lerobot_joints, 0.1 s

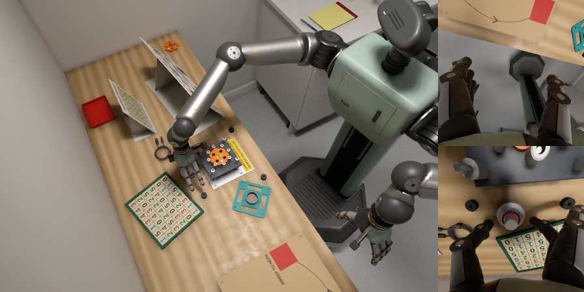R joints 103 28 -128 61 -67 26 43, 663 -321 57, 0 0 -100, 16 99 0, 64, tips 0 -41 145, 23 99 132, 0 41 147, -23 102 130. L joints 151 47 -132 120 -78 36 -118, 439 282 278, 0 0 -100, 0 -100 0, 126, tips 0 76 145, 23 -74 147, 0 -74 147, -23 -74 147. Torso joints 697. Base. Camera 888 263 1222, -29 -43 -86, -80 61 -4
{"right_j1.pos": 103.4, "right_j2.pos": 27.9, "right_j3.pos": -128.0, "right_j4.pos": 60.8, "right_j5.pos": -67.2, "right_j6.pos": 25.6, "right_j7.pos": 43.4, "right_grip.pos": 51, "right_thumb_x.pos": 0.0, "right_thumb_y.pos": -41.2, "right_thumb_z.pos": 144.8, "right_index_x.pos": 23.0, "right_index_y.pos": 99.2, "right_index_z.pos": 132.3, "right_middle_x.pos": 0.0, "right_middle_y.pos": 40.8, "right_middle_z.pos": 146.5, "right_ring_x.pos": -23.0, "right_ring_y.pos": 101.8, "right_ring_z.pos": 129.9, "left_j1.pos": 150.8, "left_j2.pos": 47.2, "left_j3.pos": -131.8, "left_j4.pos": 120.0, "left_j5.pos": -77.9, "left_j6.pos": 36.1, "left_j7.pos": -118.1, "left_grip.pos": 100, "left_thumb_x.pos": 0.0, "left_thumb_y.pos": 75.7, "left_thumb_z.pos": 144.9, "left_index_x.pos": 23.0, "left_index_y.pos": -74.1, "left_index_z.pos": 146.5, "left_middle_x.pos": 0.0, "left_middle_y.pos": -74.1, "left_middle_z.pos": 146.5, "left_ring_x.pos": -23.0, "left_ring_y.pos": -74.1, "left_ring_z.pos": 146.5, "t1.pos": 696.9, "forward.pos": 0.0, "left.pos": 0.0, "turn_left.pos": 0.0}

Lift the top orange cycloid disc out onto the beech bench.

{"right_j1.pos": 103.4, "right_j2.pos": 27.9, "right_j3.pos": -128.0, "right_j4.pos": 60.7, "right_j5.pos": -67.2, "right_j6.pos": 25.6, "right_j7.pos": 43.4, "right_grip.pos": 65, "right_thumb_x.pos": 0.0, "right_thumb_y.pos": -50.9, "right_thumb_z.pos": 144.8, "right_index_x.pos": 23.0, "right_index_y.pos": 103.2, "right_index_z.pos": 128.3, "right_middle_x.pos": 0.0, "right_middle_y.pos": 49.2, "right_middle_z.pos": 146.4, "right_ring_x.pos": -23.0, "right_ring_y.pos": 102.2, "right_ring_z.pos": 129.6, "left_j1.pos": 150.8, "left_j2.pos": 47.2, "left_j3.pos": -131.8, "left_j4.pos": 120.0, "left_j5.pos": -77.9, "left_j6.pos": 36.1, "left_j7.pos": -118.1, "left_grip.pos": 100, "left_thumb_x.pos": 0.0, "left_thumb_y.pos": 75.8, "left_thumb_z.pos": 144.9, "left_index_x.pos": 23.0, "left_index_y.pos": -74.1, "left_index_z.pos": 146.5, "left_middle_x.pos": 0.0, "left_middle_y.pos": -74.1, "left_middle_z.pos": 146.5, "left_ring_x.pos": -23.0, "left_ring_y.pos": -74.1, "left_ring_z.pos": 146.5, "t1.pos": 696.9, "forward.pos": 0.0, "left.pos": 0.0, "turn_left.pos": 0.0}
